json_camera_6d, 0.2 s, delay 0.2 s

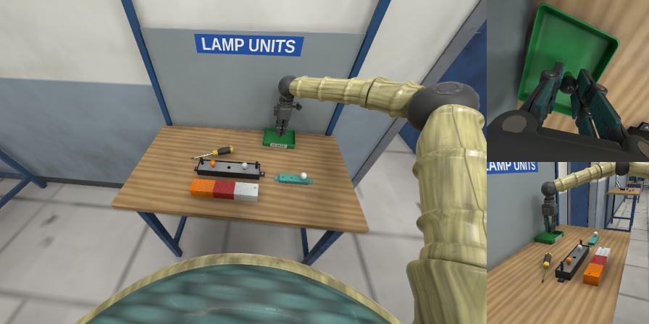R 193 -164 946, 1 68 73, -6 73 -68, 22. Camera 656, 0 -68 -73
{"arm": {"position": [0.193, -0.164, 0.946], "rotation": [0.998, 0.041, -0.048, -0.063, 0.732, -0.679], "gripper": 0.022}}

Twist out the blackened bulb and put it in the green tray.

{"arm": {"position": [0.193, -0.147, 0.964], "rotation": [0.998, 0.042, -0.047, -0.063, 0.733, -0.677], "gripper": 0.017}}
